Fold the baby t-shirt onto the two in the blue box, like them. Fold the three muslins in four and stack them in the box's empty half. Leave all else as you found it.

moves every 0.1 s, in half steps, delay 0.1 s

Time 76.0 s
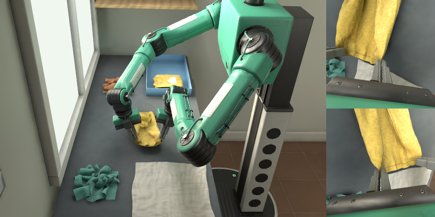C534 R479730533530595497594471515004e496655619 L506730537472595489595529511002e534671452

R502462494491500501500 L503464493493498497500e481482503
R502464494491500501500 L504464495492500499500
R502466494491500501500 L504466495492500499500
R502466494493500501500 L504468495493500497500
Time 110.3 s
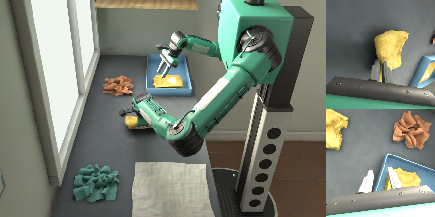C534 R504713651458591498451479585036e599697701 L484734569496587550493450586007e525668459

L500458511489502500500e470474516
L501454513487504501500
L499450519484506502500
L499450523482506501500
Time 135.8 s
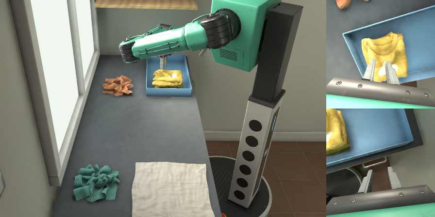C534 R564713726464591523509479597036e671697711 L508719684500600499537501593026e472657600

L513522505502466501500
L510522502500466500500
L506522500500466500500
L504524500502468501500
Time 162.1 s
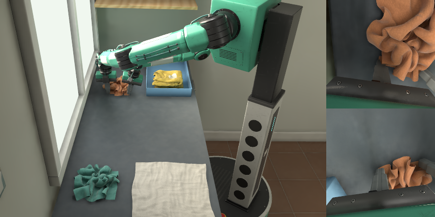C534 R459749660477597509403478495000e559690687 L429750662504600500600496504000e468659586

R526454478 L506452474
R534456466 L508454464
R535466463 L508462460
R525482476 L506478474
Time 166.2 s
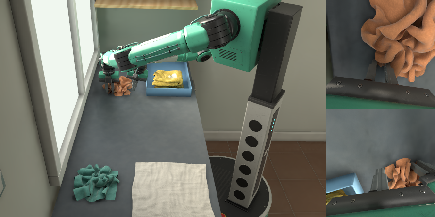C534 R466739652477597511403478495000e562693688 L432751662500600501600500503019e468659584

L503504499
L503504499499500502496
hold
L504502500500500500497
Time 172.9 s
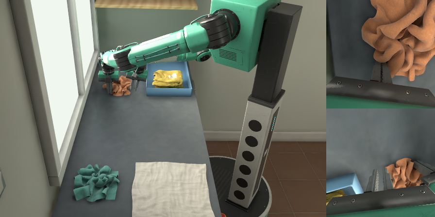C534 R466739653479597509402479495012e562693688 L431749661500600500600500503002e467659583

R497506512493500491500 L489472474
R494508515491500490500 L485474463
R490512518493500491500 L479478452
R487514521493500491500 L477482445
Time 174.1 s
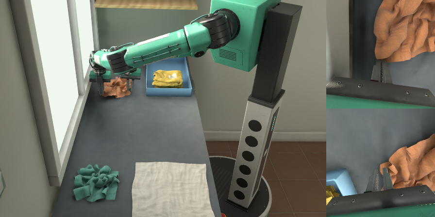C534 R461744659493600499400493496012e555686686 L423741644500600500600501503002e463653566

R499506502502500501503
R497514503
R492516503500500500495
R490516502500500500500
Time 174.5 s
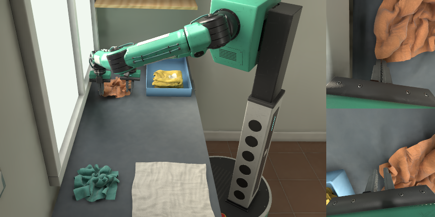C534 R460746660493600500400493496015e554685685 L423741644499600500600501503002e463653566

R490512502
R493508501
R496502500
hold
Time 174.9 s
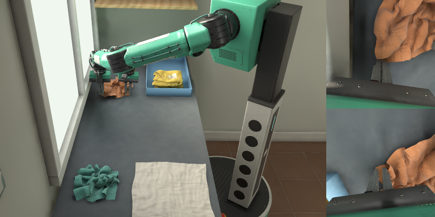C534 R457749660493600500400493496010e552683683 L423741644500600500600501503002e463653566

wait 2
R504500502
R504502502
R503504499
R503504499500500500505
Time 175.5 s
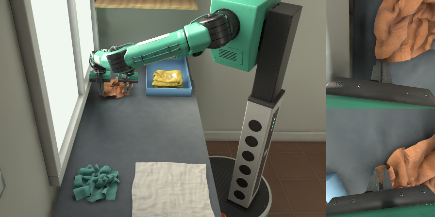C534 R457750660493600500400493496010e551683683 L423741644500600500600501503002e463653566

R504502500
R508502501500500500504
R512502503
R512504503500500500505
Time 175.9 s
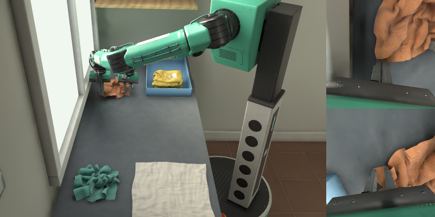C534 R457750660493600500400493496019e551683682 L423741644499600500600501503002e463653566

R513504501
R513504501500500500506
R513504501
R512504503500500500505
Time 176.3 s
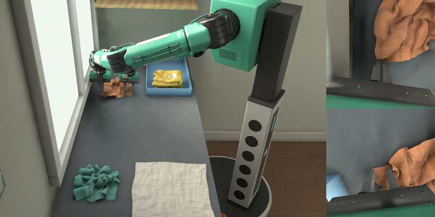C534 R459750660493600500400493496028e553685683 L423741644499600500600501503002e463653566

R512504503
R512504503500500500505
R513504501
R513504501
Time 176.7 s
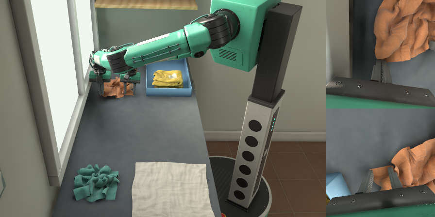C534 R460750660493600500400493496037e554686684 L423741644500600500600501503002e463653566

R510506502500500496500
R508506501499500491500
R506506502499500491500
R506504502501500492500
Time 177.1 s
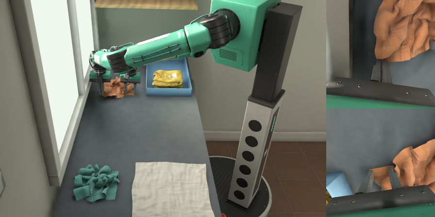C534 R461750660497600500400497496037e553685684 L423741644499600500600501503002e463653566

hold
hold
hold
hold
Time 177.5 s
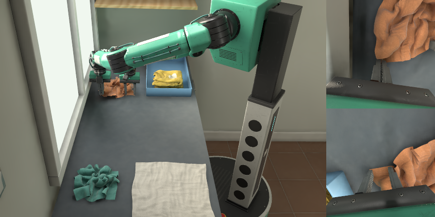C534 R461751660499600500400499496038e552683682 L423741644499600500600501503002e463653566

hold
R506504502499500497496
hold
hold
hold
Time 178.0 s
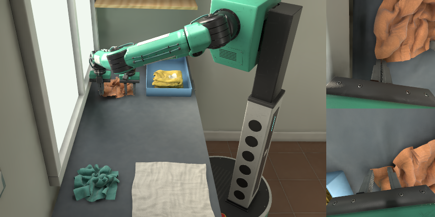C534 R461751660500600500400500496034e551683682 L423741644499600500600501503002e463653566

R506506500500502500496
R504504502
R504504502501500498500
hold
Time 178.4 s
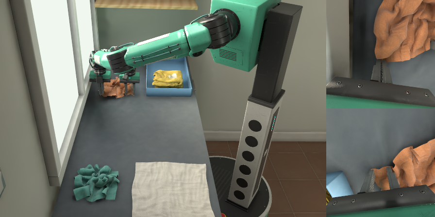C534 R461751660499600500400499497030e551683682 L423741644499600500600501503002e463653567

R506504500500500500496
hold
R506504502
hold
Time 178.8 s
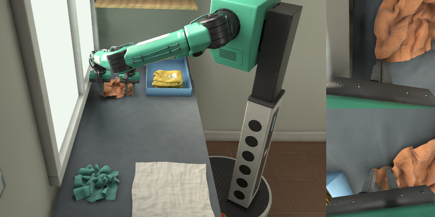C534 R461751660499600500400499496026e552683682 L423741644500600500600500503002e463653567

R504504500501500498496
hold
hold
hold
R504504502498500499496
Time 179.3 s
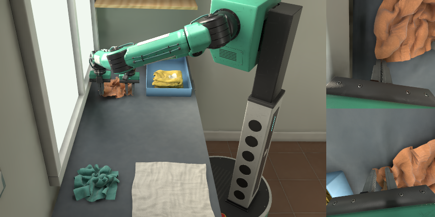C534 R460751660500600501400500496023e551683682 L423741644499600500600501503002e463653567

hold
hold
hold
R506504502500500500496
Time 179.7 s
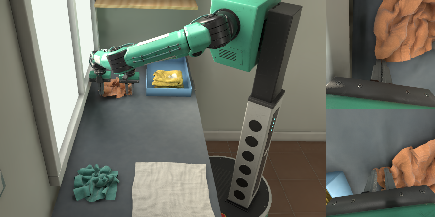C534 R460751660500600500400500496019e551683682 L423741644499600500600501503002e463653566

hold
hold
hold
R504504502501500498496
hold
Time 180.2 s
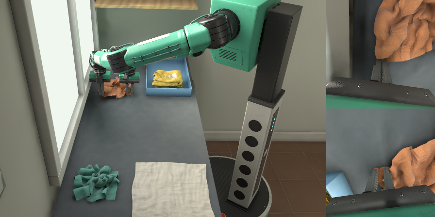C534 R460751660499600500400499496015e551683682 L423741644499600500600501503002e463653566

hold
hold
R506504502500500500497
hold
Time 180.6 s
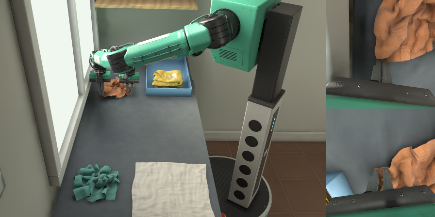C534 R460751660500600500400500496007e551683682 L423741644499600500600501503002e463653567

hold
hold
R504506502500500500497
hold
R504504502500500500505
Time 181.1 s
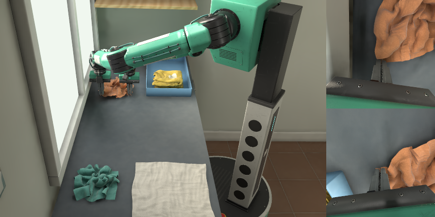C534 R460751660500600500400500496002e551683682 L423741644499600500600501503002e463653567

hold
R504504502501502498495
hold
R504504502500500500500
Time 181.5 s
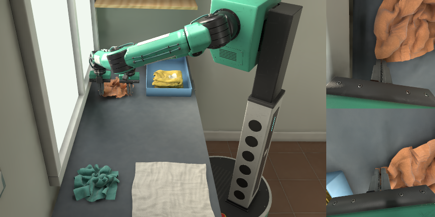C534 R460751660500600500400500496002e551683682 L423741644499600500600501503002e463653567

hold
hold
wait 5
R509490495 L503492499501498498500
R514476486 L504486500
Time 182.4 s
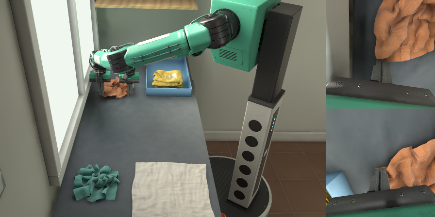C534 R460751660500600500400500496002e551683682 L423741644499600500600501503002e463653567

R518464477 L506480500
R522456472 L511476500
R527450466 L513472501
R531450461498500499500 L515472500
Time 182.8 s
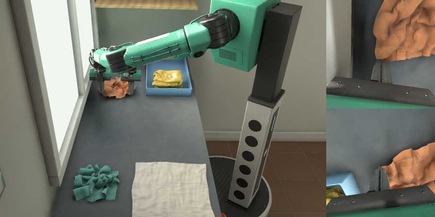C534 R463744656500600500400500496002e553685683 L424738644500600500600500504002e463652565

R536452454 L522470500
R539452449 L524466499
R541452443e506508492 L529464499
R544456442e498498504 L533464499
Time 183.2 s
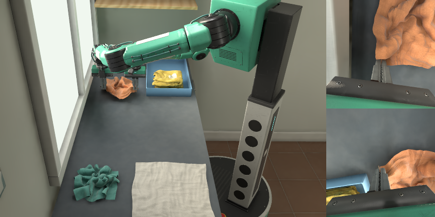C534 R471734646500600500400500496002e557689683 L428732644500600500600500504002e462649561

R543460444e489488515 L536466498
R539466447e484480517 L536468498
R535472452e484480513 L533474499
R530478460e485482509 L527476498
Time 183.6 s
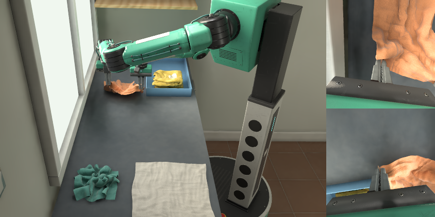C534 R479725633500600500400500496002e556688685 L435725643500600500600500504002e461646557

R518488477e490490504 L518486499
hold
R504498502500500500500 L502498501
hold
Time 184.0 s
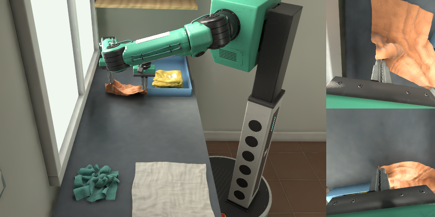C534 R483723628500600500400500496002e554686686 L438722643500600500600500504002e461645555

hold
hold
R502498501
B496506506
B489516517
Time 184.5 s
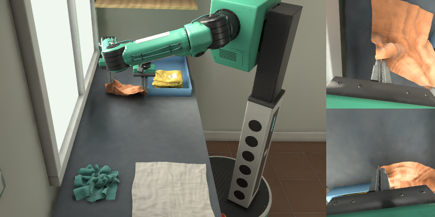C534 R483723628500600500400500496002e554686686 L438722643500600500600500504002e461645555

B481528529
B474538539
B469545547
B466548551
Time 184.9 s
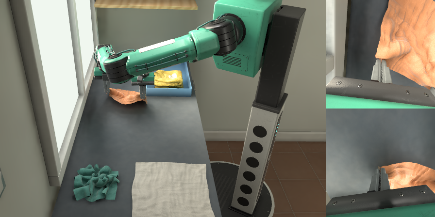C534 R482722600500600500401500487002e548686669 L436722610500600500599500514002e466645530

B465548551
B467545548
B472539542
B479530533
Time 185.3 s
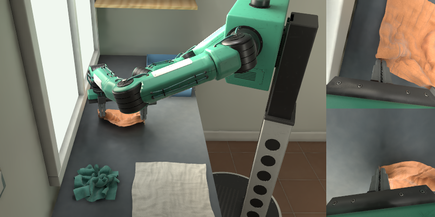C534 R487722556500600500404500472002e541686634 L439722559500600500596499528002e481645485

B487519521
hold
hold
L501498507
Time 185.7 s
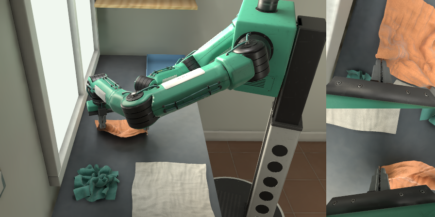C534 R489723542500600500406500467002e540686619 L442722543500600500594499533002e489645467

hold
hold
hold
hold
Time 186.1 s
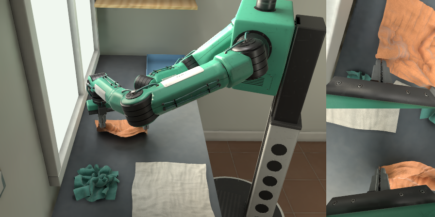C534 R489722542500600500406500467002e540686619 L442722543500600500594500533002e489645467

hold
hold
hold
hold
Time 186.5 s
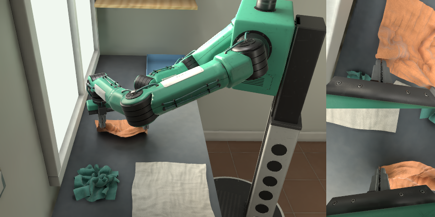C534 R489723543500600500405500467002e540686619 L442722544500600500594500533002e489645467

R508486497500502500500e488488504 L507486494500502500500
R512472492500504500500e477476508 L510472491500504500500
R515462491500506500500e473468508 L514464488500506500500
R518458488500508500500e474466506 L515460485500508500500
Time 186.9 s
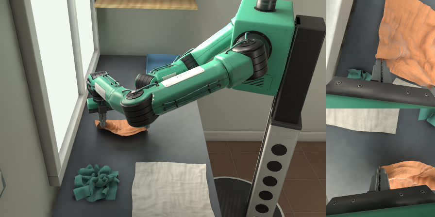C534 R490719541500600500405500469002e538683620 L443718542500600500595500531002e490644465

R521454487500508500500e474466504 L518454484500508500500
R523448486500508500500e472464504 L520450484499508502500
R525444487500508500500e469454507 L522448483500510500500
R525442487500510500500e466446510 L522444483500510500500
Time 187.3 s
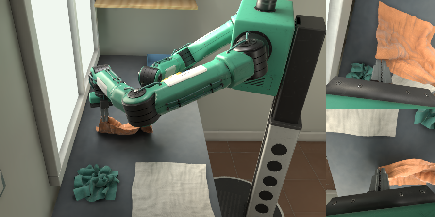C534 R495709538500600500403500475002e532676622 L446709538500600500597500525002e491639459

R527442487500510500500e464440509 L524442484500510500500
R531440489498510499500e465436507 L525440487500510500500
R530438491498510499500e466432508 L527438487500510500500
R532438492500510500500e467428506 L529440488498510499500
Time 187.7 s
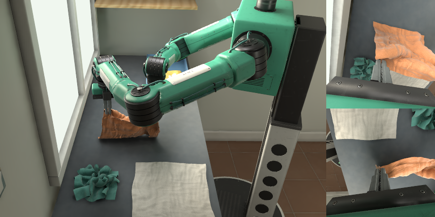C534 R500696535499600500402499483002e525663623 L451696535500600501598500517002e493634453

R532440492500508500500e471426503 L529442488498508499500
R531442493500508500500e473422502 L528444490500508500500
R531446493499508497500e479430504 L528446490500508500500
R532450496499508497500e483436499 L529450493501508498500
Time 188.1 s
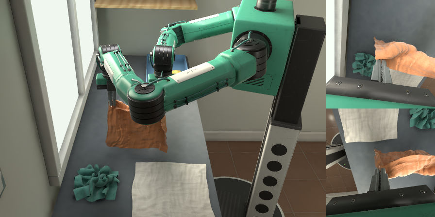C534 R507684533499600500401499489002e518647625 L457684532499600500599501511002e496628448

R529452497500508500500e487444499 L526452496500508500500
R527456498500506500500e489442500 L525458497498506499500
R523464497500504500500e491442501 L522462498500506500500
R520470500500504500500e493444501 L519470497
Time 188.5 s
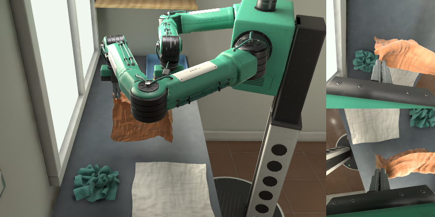C534 R513675532500600500400500494002e515634625 L462675531500600500600500506002e497625445

R513482499e496466498 L512482498500502500500
hold
hold
hold
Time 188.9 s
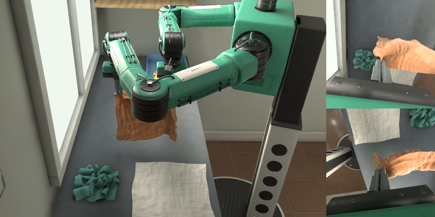C534 R514672532500600500400500495002e514626625 L464672530500600500600500504002e498623444

hold
hold
R504498502
hold
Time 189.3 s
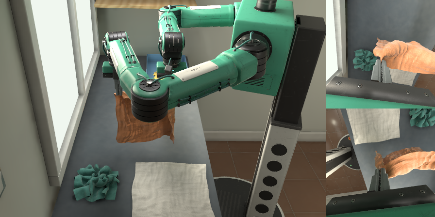C534 R514672532500600500400500495002e514626625 L464672530500600500600500504002e498623444

R503498503500502500500
hold
hold
hold
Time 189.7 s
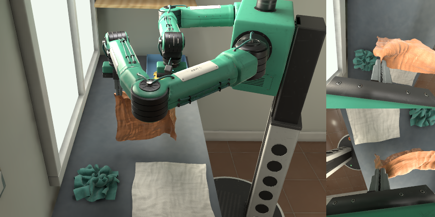C534 R514672532500600500400500496002e514626625 L464672530500600500600500504002e498623444

hold
hold
hold
hold
